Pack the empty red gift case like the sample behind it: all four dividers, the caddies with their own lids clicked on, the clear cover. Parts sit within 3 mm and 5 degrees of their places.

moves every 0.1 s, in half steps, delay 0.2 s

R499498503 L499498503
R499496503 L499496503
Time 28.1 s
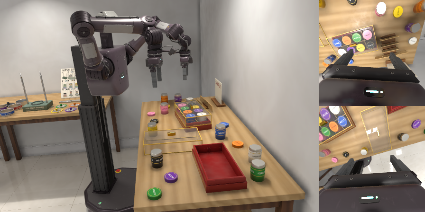C519 R491575548500600500481500402110e415501535 L534590633500600500519500598110e491510695

R497488503e507488502 L497488503e501492497
R497476503e504476501 L497478503e503480497
R497466503e506466500 L497468503e503468497
R497458503e507460502 L497460503e501462496
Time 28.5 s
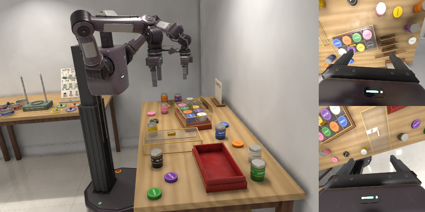C519 R491573548500600501481501402110e415500535 L534588633500600500519500598110e491510695

R499450503e506456504 L499450503e500458494
R499448503e506454506 L499448503e500458494
R499450503e506456504 L498452501e500458494
R499456503e505458503 L499456503e501460496
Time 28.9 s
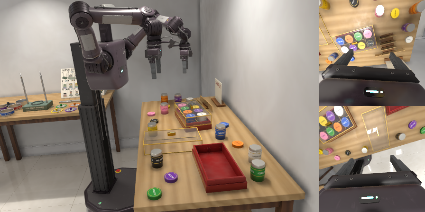C519 R491563548500600501481501402110e415491536 L534578633500600500519500598110e490501695

R499462503e506460500 L499460503e503462497
R497462503e506460500 L497460503e503462497
R497458503e505458503 L497460503e503462497
R497454503e505458503 L497458503e501460496
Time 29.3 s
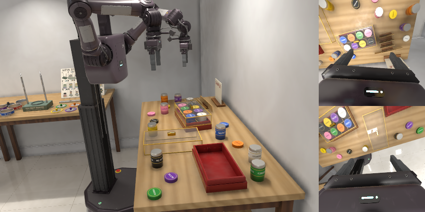C519 R491554548500600501481501402110e415482536 L534569633500600500519500598110e490492695

R497458503e506460500 L497460503e503462495
R499460503e507460502 L499458503e503462495
R499462503e507460502 L499462503e503464497
R499460503e507460502 L499462503e503462497
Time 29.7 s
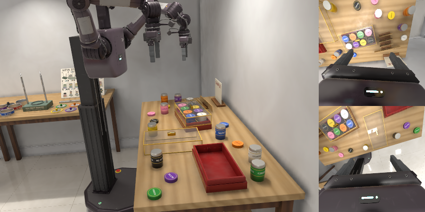C519 R491545548500600501481501402110e415473536 L534560633500600500519500598110e490483695

R497456503e507458502 L497458503e501462496
R497456503e507460502 L497458503e501462496
R497462503e506462500 L497462503e503464495
R497462503e506460500 L497460503e503464495
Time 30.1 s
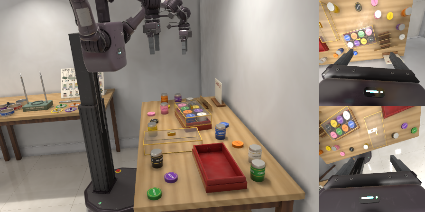C519 R491536548500600501481500402110e415464536 L534551633500600500519500598110e490474695

R499460503e507458502 L499460503e503462495
R499460503e509458501 L499462503e503462497
R497466503e508462498 L497466503e505464496
R497474503e507468496 L497474503e506472498
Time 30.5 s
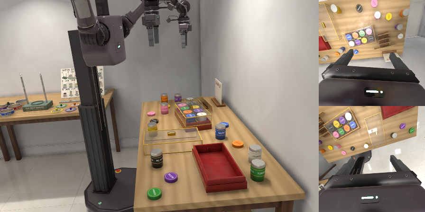C519 R491527547500600501481501402110e415455536 L534542633500600500519500598110e490465695

R499484503e508482498 L497486503e505484496
hold
hold
hold
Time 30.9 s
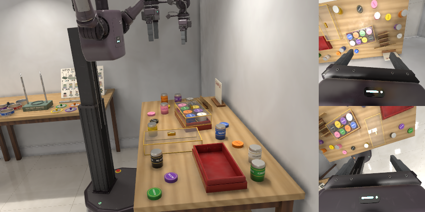C519 R491523547500600500481500402110e415449535 L534538633500600500519500598110e491458695

hold
hold
hold
R494498500500502500500
R492500496502504499500
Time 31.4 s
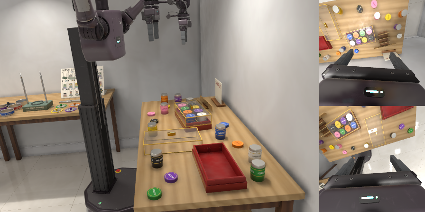C519 R491523547500600501481501402110e415449535 L534538633500600500519500598110e491459695

R489500491504506499500
R482500485506508498500e481506494
R477502482508510498500e474508492
R473506481510512497500e470514486
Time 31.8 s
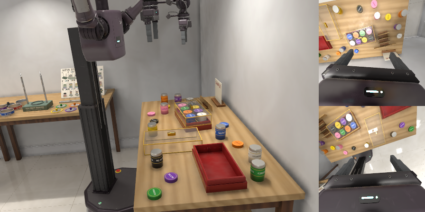C519 R490523546501600503477503403110e414450533 L534538633500600500519500598110e491458695

R471510482511514496500e467520481
R470514485515516495500e463526478
R468518487518516496500e463530476
R468522492520514498500e462536474
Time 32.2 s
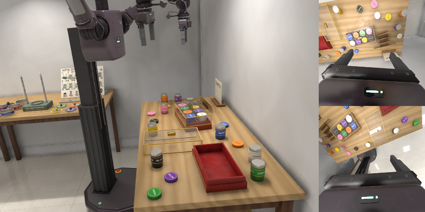C519 R484526541504599511468512406110e406454530 L534538633500600500519500598110e491459695

R468528500524512496500e464544474
R471534509527512498500e465552471
R475538519528508497500e471560469
R482544529528504495500
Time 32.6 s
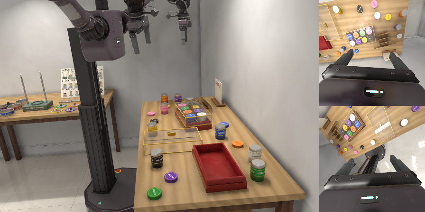C519 R478532539509596528459529413110e395463524 L534538633500600500519500598110e491459695

R493548536529498493500
R504554539527492491500e502584461
R517562541523486488500e521594460
R529570545518478484500e534596462
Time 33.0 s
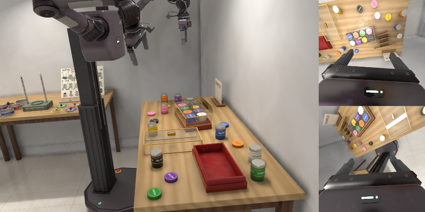C519 R475542545513587548460549423110e389478517 L534538633500600500519500598110e491459695

R537576549511474482500e548592468
R541578554504470480500e563590475
R541580560500464479500e574586482
R538578565496460480500e585578489
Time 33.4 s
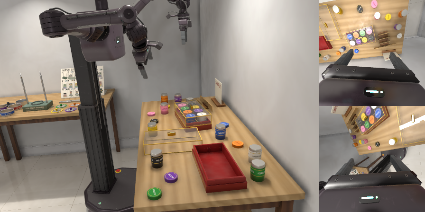C519 R483558555513578561480562424110e396498510 L534538633500600500519500598110e491459695

R534578571492458482500e592564498
R530572574488456481500e597554507
R524570574483452480500e597546515
R519566572481450481500e597534521
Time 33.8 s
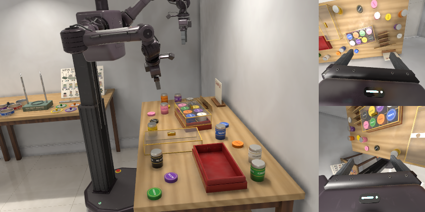C519 R492576570505579561514560421110e413514507 L534538633500600500519500598110e491459695

R515560565479450481500e597518525
R512556555477450482500e594508531
R510550545475450483500e587504535
R508544537475450483500e582500539
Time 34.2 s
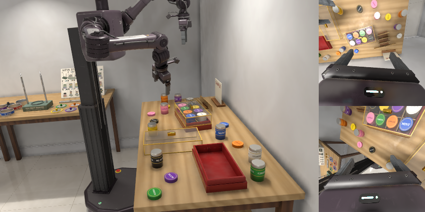C519 R496591584495587549552544427110e434521511 L534538633500600500519500598110e491459695

R509540529474452483500e576490539
R511534520474456483500e567490539
R512528511474460485500e559486538
R510524505477462488500e552486538
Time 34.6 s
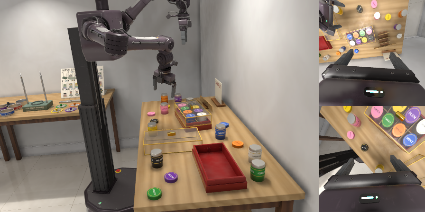C519 R499601591492596528581523446110e451521519 L534538633500600500519500598110e491459695

R511518501479466488500e545486536
R512512498480472490500e537484530
R510508497483476493500e533488529
R508506498487482494500e524486522
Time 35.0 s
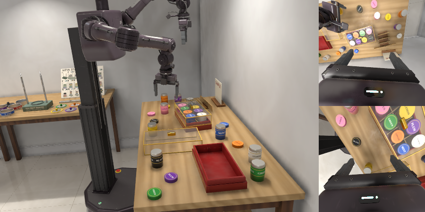C519 R502606592496599510595507468110e462518527 L534538633500600500519500598110e491458695

R506504498490488495500
R503500497495492497500
R500500500497496499500
hold
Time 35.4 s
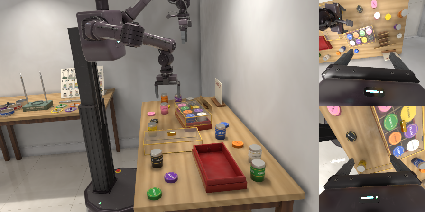C519 R504608591499600500598501480110e467515531 L534538633500600500519500598110e491458695

hold
R498498501
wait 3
R497496503
hold
R496498501
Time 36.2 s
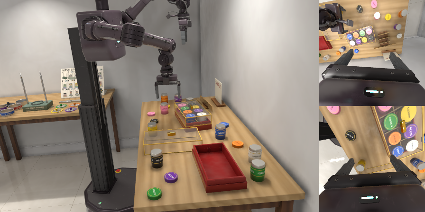C519 R504608591500600500598500481110e468515532 L534538633500600500519500598110e491458695

hold
hold
B501500502
B503498510
B506495522
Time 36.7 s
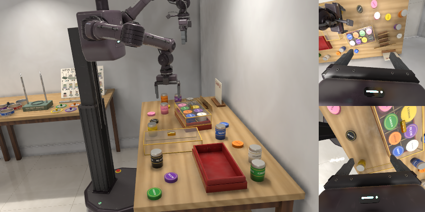C519 R504607591500600500598500481110e468515532 L534538633500600500519500598110e491458695

B510492535
B514490546
B517489556
B519487563
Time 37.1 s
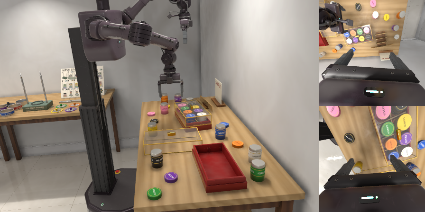C519 R510607596500600500599500489110e477515533 L536538640500600500511500599110e489459698

B520486569
B521486573
B522486575
B522486573
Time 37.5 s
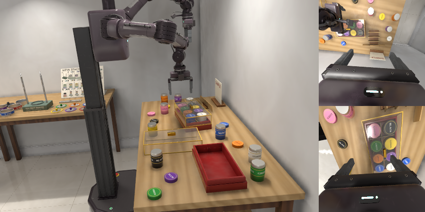C519 R525608611500600500600500509110e503515542 L542538659500600500491500600110e484459706

B521486569
B519487564
B516489556
B513491546
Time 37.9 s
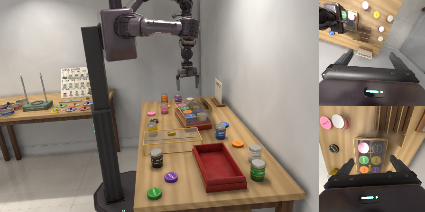C519 R537607630500600500595500531110e531515559 L543538681500600500469500595110e476458714

B510493535
B507495524
B503497511
hold
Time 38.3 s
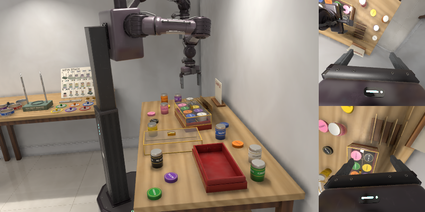C519 R542607643500600500590500543110e547515573 L541538694500600500457500590110e470458719

hold
hold
hold
hold
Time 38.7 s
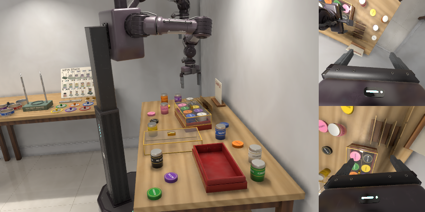C519 R542607643500600500590500544110e549515574 L541538695500600500456500590110e469458719

R521522520500508500460e503492528
R544548538500514500460e503502554
R558562552500518500460
R567572557500522500500
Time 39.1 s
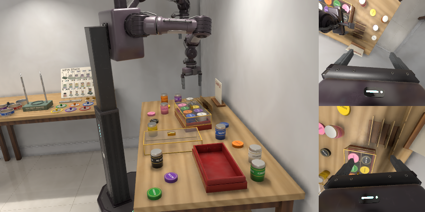C519 R546611646500600500591500540110e549514577 L541538695500600500456500590110e469459719

R570576560501524498460
R568576560501524498460
R557564549501520498460
R542546538501516498473
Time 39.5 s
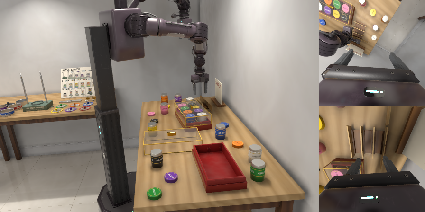C519 R561627659499600499597501525060e548522593 L541538695500600500456500590110e469459719

R523524520
R505506504501502498500
hold
hold
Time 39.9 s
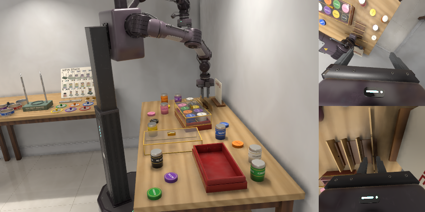C519 R569636666499600499599501515026e542530607 L541538696500600500456500590110e469459719

hold
hold
R501518504
R504536508
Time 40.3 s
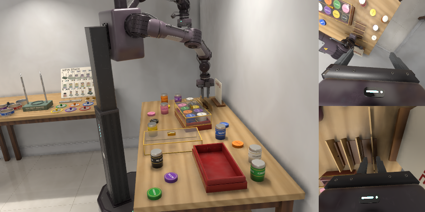C519 R569636666500600500599500515026e542530607 L541538695500600500456500590110e469459719

R501542503
R499534497501502498474
R497518497
R497504497500500500500
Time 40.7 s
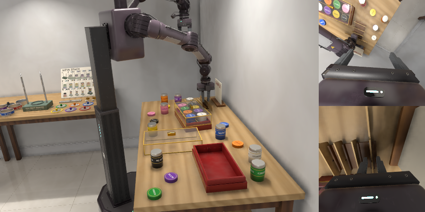C519 R570644667500600500599500515026e538534612 L541538695500600500456500590110e469459719

hold
hold
hold
R497492497 L497504497500502500460
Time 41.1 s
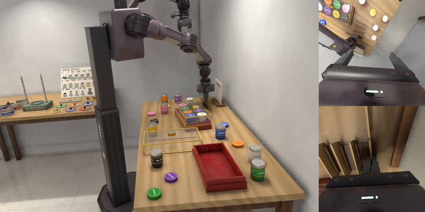C519 R570645667500600500599500515004e537536613 L541538695500600500456500590110e469459719

R497462497 L496530486500518500460
R497428490e531454466 L494560475500534500460
R493408466e543440437 L493584464500546500460
R490408437e543442413 L495598458501556498460
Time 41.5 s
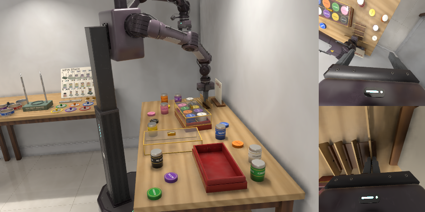C519 R570640667500600500599500515003e539534611 L541543694500600500465500593098e470460719

R489426409e534454395 L495604454501560498460
R485450389499502502500e520468382 L492606455500558500464
R482474380e508478386 L493604458500558500500
R482488380500502500500 L493604458498558499500
